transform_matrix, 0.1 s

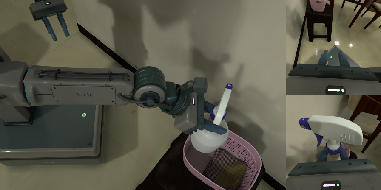R 646 -309 771, 83 -17 -53, -16 -98 7, 34. L 176 77 669, 34 -68 -65, -80 -57 17, 35. Camera 453 -541 1326, 1 49 -87, 100 -2 0
right matrix: 0.531 -0.159 0.832 0.646 -0.022 -0.984 -0.174 -0.309 0.847 0.074 -0.527 0.771; gripper: 0.034
left matrix: 0.487 -0.804 0.341 0.176 -0.466 -0.569 -0.678 0.077 0.739 0.171 -0.651 0.669; gripper: 0.035

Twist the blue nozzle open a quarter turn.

right matrix: 0.523 0.020 0.852 0.604 0.071 -0.997 -0.020 -0.275 0.850 0.071 -0.523 0.763; gripper: 0.025
left matrix: 0.486 -0.805 0.341 0.176 -0.465 -0.569 -0.679 0.078 0.740 0.171 -0.650 0.669
